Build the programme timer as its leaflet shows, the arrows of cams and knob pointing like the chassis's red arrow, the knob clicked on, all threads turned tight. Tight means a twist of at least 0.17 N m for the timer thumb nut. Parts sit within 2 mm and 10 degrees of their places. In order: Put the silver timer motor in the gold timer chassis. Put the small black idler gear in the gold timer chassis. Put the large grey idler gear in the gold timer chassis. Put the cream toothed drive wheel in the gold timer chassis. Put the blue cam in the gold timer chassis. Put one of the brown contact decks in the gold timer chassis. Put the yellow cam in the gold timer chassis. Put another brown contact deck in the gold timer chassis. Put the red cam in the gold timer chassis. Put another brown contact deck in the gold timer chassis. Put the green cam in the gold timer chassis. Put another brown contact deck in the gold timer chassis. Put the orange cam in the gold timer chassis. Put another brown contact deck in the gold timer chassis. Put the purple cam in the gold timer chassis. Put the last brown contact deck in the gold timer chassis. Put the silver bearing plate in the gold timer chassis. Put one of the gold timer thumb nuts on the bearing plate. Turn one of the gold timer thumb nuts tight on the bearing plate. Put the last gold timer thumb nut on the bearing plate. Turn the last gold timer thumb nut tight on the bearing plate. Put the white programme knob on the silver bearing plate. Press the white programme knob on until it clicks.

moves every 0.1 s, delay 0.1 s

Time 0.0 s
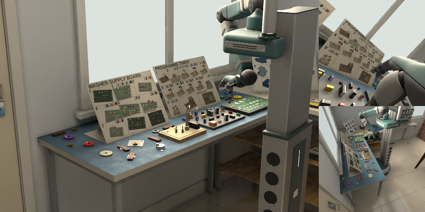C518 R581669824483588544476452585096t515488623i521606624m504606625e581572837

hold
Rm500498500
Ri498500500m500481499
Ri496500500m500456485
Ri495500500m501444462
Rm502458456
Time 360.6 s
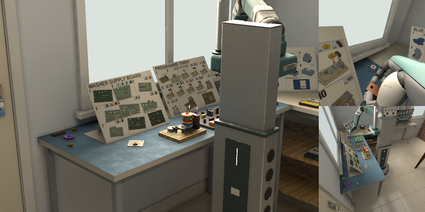C518 R585672930455587521541499591011t518526606i518560608m506544567e608553848

B556500494
B560500493
B561500493
B557500493
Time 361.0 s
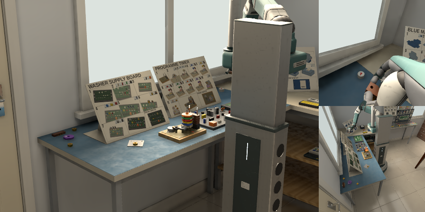C518 R604672947455587521542500591011t518526606i518560608m506544567e625553864

B550500495
B539500496
B525500497
B510500498
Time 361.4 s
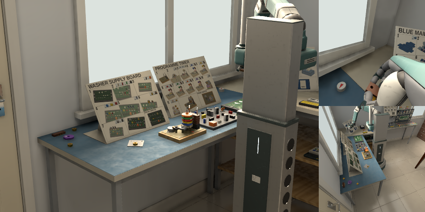C518 R622673963455587522543500590011t518526606i518560608m506544567e642553879

hold
hold
hold
hold
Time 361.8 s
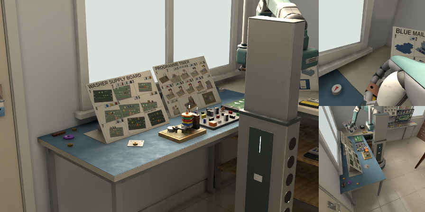C518 R624672964455587522544500590011t518526606i518560608m506544567e644553881

hold
hold
R494510498500499500500
R487522497500498500500
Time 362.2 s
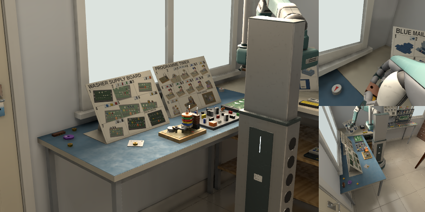C518 R624672964455587522544500590011t518526606i518560608m506544567e644553881

R479536496500496500500
R473545494500495500500
R471550493500495500500
R473549494500495500500i500497499
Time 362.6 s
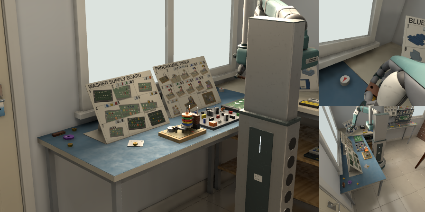C518 R615686962454587519539500592011t518526606i518560608m506544567e639565884

R480541495t500501500m500500499
R488532497501498500500t500502500i501496498m500500498
R493526498
R496524498t500501499i500497498m500500498
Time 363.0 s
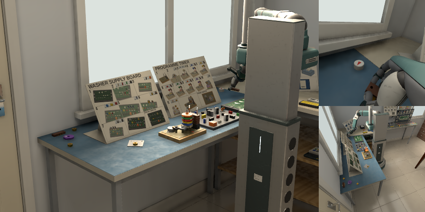C518 R607704960453587517534500594011t518526606i518560608m507544566e634582884

R499520499500500500500t500500499i500498499m500500501
R500516500
R501508500m500500502
R501502500
